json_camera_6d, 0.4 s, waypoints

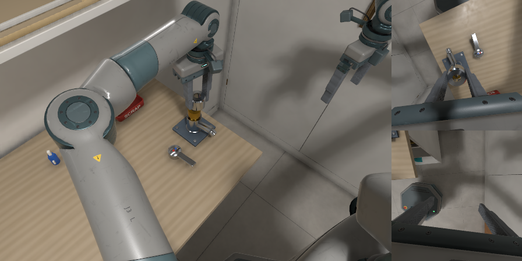R 432 -124 803, -2 59 81, 82 -45 35, 128. L 4 -90 811, -2 59 81, -82 45 -35, 48. Base. Camera 771, 2 -59 -81
{"right": {"position": [0.432, -0.124, 0.803], "rotation": [-0.570, -0.668, 0.479, 0.822, -0.449, 0.351], "gripper": 0.128}, "left": {"position": [0.004, -0.090, 0.811], "rotation": [0.571, 0.671, -0.472, -0.820, 0.454, -0.347], "gripper": 0.048}, "base": [0.000, 0.000, 0.000]}

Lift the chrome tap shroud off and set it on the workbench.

{"right": {"position": [0.431, -0.124, 0.803], "rotation": [-0.570, -0.668, 0.479, 0.822, -0.450, 0.350], "gripper": 0.128}, "left": {"position": [0.052, 0.043, 0.830], "rotation": [0.302, 0.773, -0.559, -0.953, 0.235, -0.190], "gripper": 0.038}, "base": [0.000, 0.000, 0.000]}
